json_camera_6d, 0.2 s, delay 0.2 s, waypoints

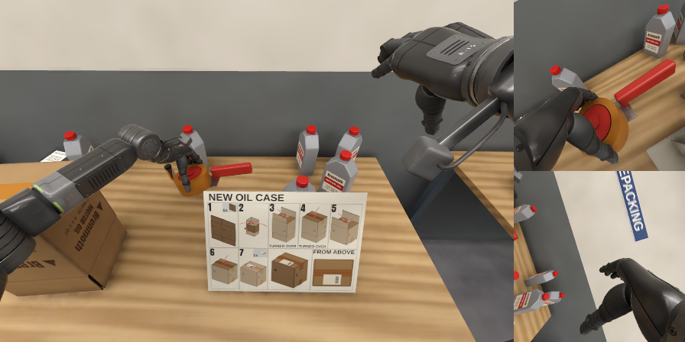R 219 -110 351, 34 11 93, -49 -83 27, 96, tips 15 -12 123, 21 105 125, 4 106 125, -13 107 122, -28 104 102. L -197 15 744, 26 77 58, -10 62 -77, 96, tips 14 12 123, 21 -105 124, 3 -105 126, -13 -103 122, -28 -101 104. Base. Head 0 43. Camera 1484, 0 -72 -69
{"right": {"position": [0.219, -0.110, 0.351], "rotation": [-0.802, 0.550, 0.232, -0.489, -0.828, 0.273], "gripper": 0.096, "thumb": [0.015, -0.012, 0.123], "index": [0.021, 0.105, 0.125], "middle": [0.004, 0.106, 0.125], "ring": [-0.013, 0.107, 0.122], "little": [-0.028, 0.104, 0.102]}, "left": {"position": [-0.197, 0.015, 0.744], "rotation": [0.959, -0.145, -0.244, -0.103, 0.625, -0.774], "gripper": 0.096, "thumb": [0.014, 0.012, 0.123], "index": [0.021, -0.105, 0.124], "middle": [0.003, -0.105, 0.126], "ring": [-0.013, -0.103, 0.122], "little": [-0.028, -0.101, 0.104]}, "base": [0.000, 0.000, 0.000], "head": [-0.001, 0.759]}

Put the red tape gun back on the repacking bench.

{"right": {"position": [0.289, -0.075, 0.329], "rotation": [-0.925, 0.373, 0.077, -0.310, -0.856, 0.414], "gripper": 0.096, "thumb": [0.015, -0.012, 0.123], "index": [0.021, 0.106, 0.124], "middle": [0.004, 0.106, 0.125], "ring": [-0.013, 0.107, 0.121], "little": [-0.027, 0.103, 0.103]}, "left": {"position": [-0.217, 0.073, 0.827], "rotation": [0.997, -0.066, 0.028, 0.066, 0.683, -0.727], "gripper": 0.088, "thumb": [0.015, -0.033, 0.125], "index": [0.016, -0.081, 0.128], "middle": [0.006, -0.086, 0.127], "ring": [-0.010, -0.093, 0.124], "little": [-0.027, -0.101, 0.104]}, "base": [0.000, 0.000, 0.000], "head": [-0.004, 0.759]}
